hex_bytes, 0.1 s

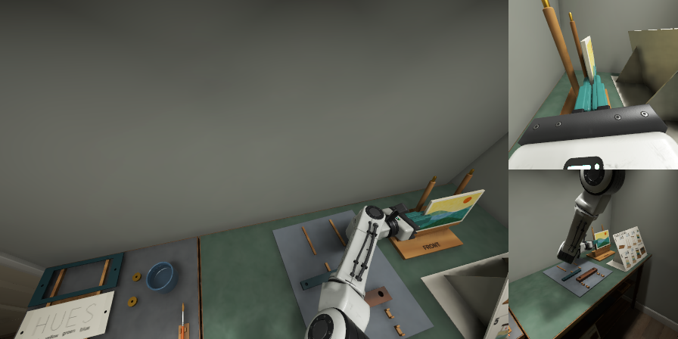R 547 555 307, 98 0 21, 20 -26 -94, 5. Base. Camera 720, 0 73 68, 100 0 0

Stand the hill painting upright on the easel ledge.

7F97EE7FD800800800FFF800800800
